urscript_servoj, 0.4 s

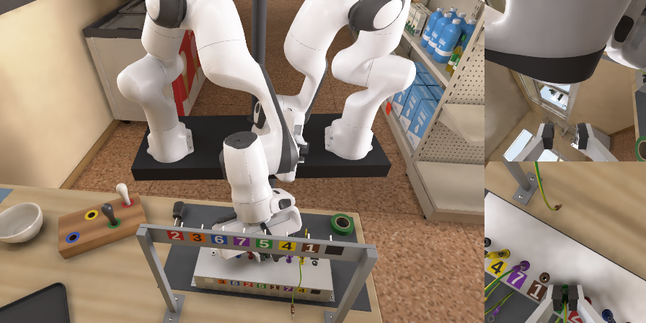R joints 62 30 -26 121 37 9 -17, 611 -21 80, 39 17 -91, 39 -92 -1, 7. L joints 29 25 43 149 -100 129 90, 378 89 192, 86 33 39, 45 -13 -88, 26. Camera 977 -63 696, -75 -1 -67, 1 100 -2
servoj([1.0759, 0.5232, -0.4598, 2.1111, 0.6388, 0.1584, -0.2909]) # right
rq_move(233) # right
servoj([0.5023, 0.4358, 0.7488, 2.5994, -1.7535, 2.2442, 1.5780]) # left
rq_move(173) # left

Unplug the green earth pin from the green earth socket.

servoj([1.1247, 0.4744, -0.5234, 2.1252, 0.5856, 0.2033, -0.2575]) # right
rq_move(255) # right
servoj([0.5236, 0.4685, 0.7328, 2.5629, -1.7677, 2.2765, 1.5965]) # left
